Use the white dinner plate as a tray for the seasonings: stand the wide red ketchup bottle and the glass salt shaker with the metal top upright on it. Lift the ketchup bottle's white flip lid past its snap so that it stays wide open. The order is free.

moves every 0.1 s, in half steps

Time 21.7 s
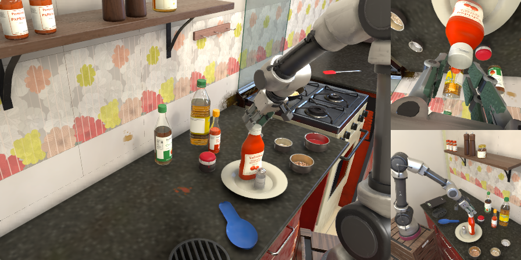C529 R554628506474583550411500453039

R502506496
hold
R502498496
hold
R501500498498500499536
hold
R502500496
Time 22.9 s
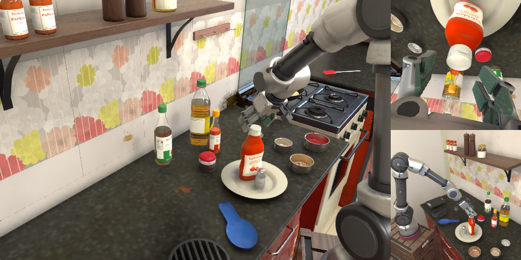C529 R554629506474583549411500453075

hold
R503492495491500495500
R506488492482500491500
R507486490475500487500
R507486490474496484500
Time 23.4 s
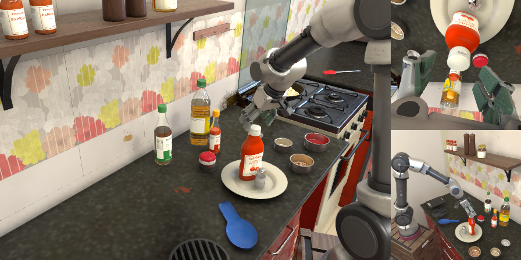C529 R555628505480590538412500453075

R505488491483472477500
R503494495493446471500
R502496496500424470500
R504498497501412469500
R504496497501408469500
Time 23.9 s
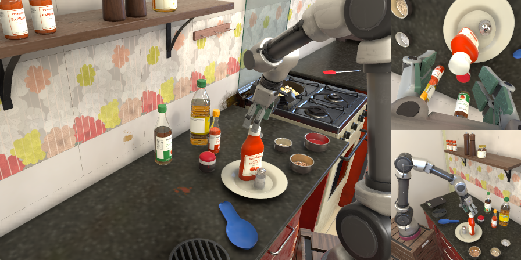C529 R555627504487596525454516413075

R502498496500406470500
R502496496498406474500
R502498496497408476500
R502496496495418479500
R502496496493430483500
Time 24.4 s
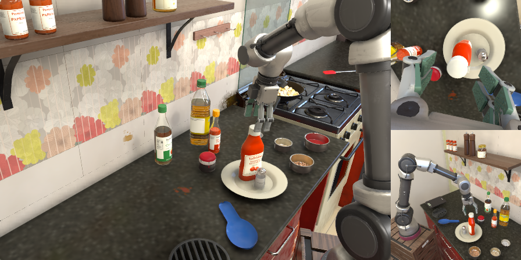C529 R555627504492599515532516407075

R504498497496458491500
hold
R502496496500498500500
hold
hold
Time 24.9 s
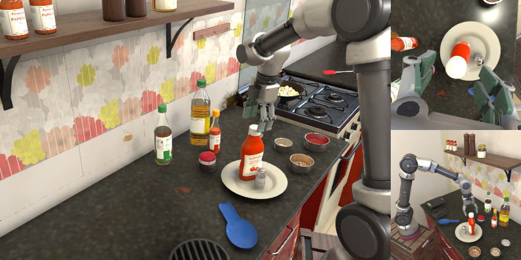C529 R555627504493599512544514412075

R501506498500500500485
R499516497500498500500
R497524496
R499520497500498500500
R499512497
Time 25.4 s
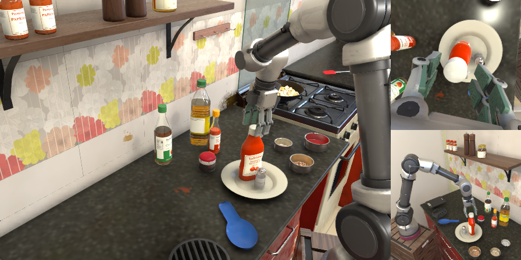C529 R555632504494599512546513412060

hold
R502496496
R504496497502500501472
hold
R501496498
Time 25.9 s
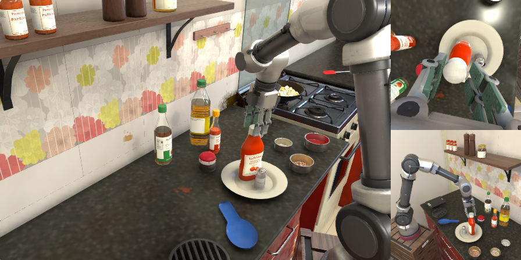C529 R555632504493599512546514412042

hold
hold
R501498498496500498500
R501498498491500495500
R500496500484500492500
R500496500477500488500
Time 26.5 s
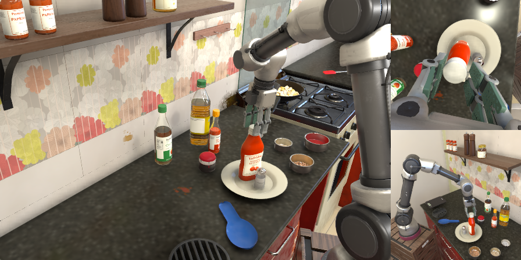C529 R554632504496600507546509412042

R499494502470500484500
R501492503465500481500
R500492504466500480500
R498494504467500480500
R499494502473500483500
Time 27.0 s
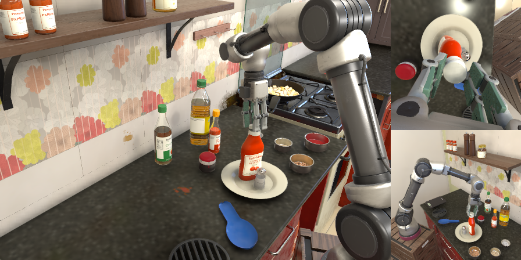C529 R554630506510597480545478414042

R500496500477500488500
R501498498486500493500
R501498498
hold
hold
R502500496500500500512
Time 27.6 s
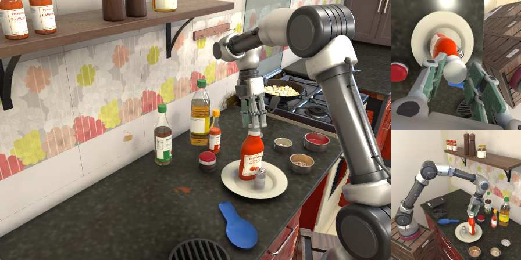C529 R553630506516594470544466417042

hold
hold
hold
hold
hold
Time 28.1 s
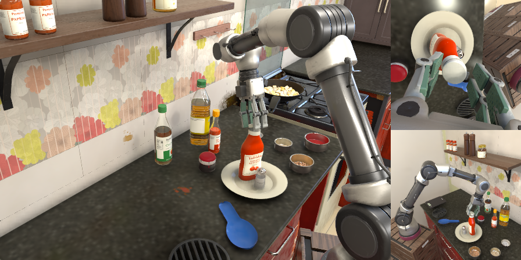C529 R553630506516594470544466417054

R504496497504500502500
R504500497511500506500
R501498498519500510500
R498494504527500514500
R497486505530500516500
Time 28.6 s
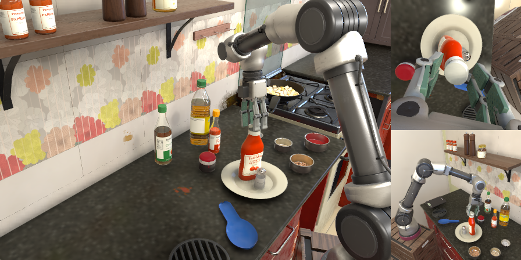C529 R553631507508598483546481413054

R496478507530500516500
R494470511530500516500
R492468516528500515500
R488472523525500513500
R483482532521500511500
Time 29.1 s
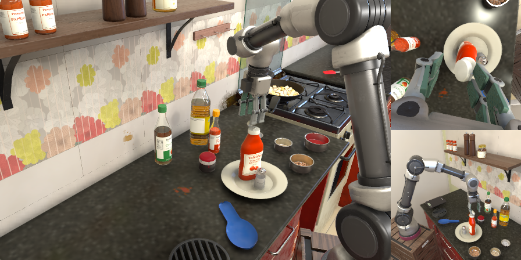C529 R551625511496600507546508412054

R481494535518498509500
R483502532512500507500
R487506525509500505500
R491508518507500504500
R494504511
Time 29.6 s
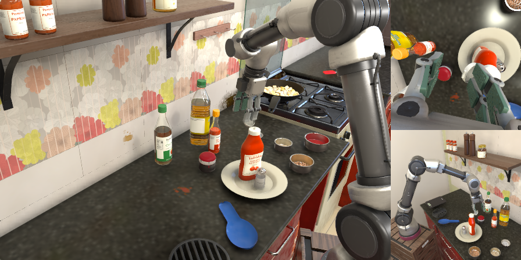C529 R547626519491598516546518413054

R498500504
R500496500502500501500
hold
hold
R505484491502500501500
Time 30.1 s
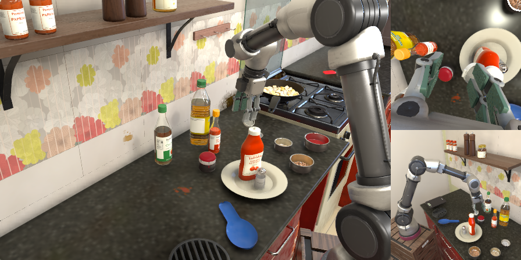C529 R546626519491598517546519413054

R509470482504500502536
R516452470509500505500
R521442461512500507500
R525438452514500507500
R525442452514500507500
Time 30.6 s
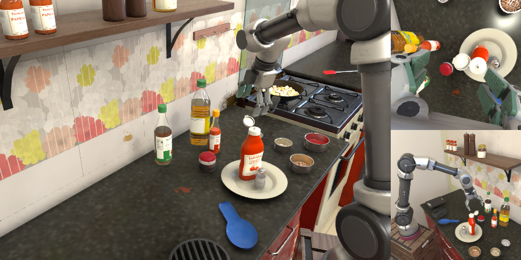C529 R551614511486596526544529415090

R521456461511500506500
R516470474507500504500
R509484487
hold
hold
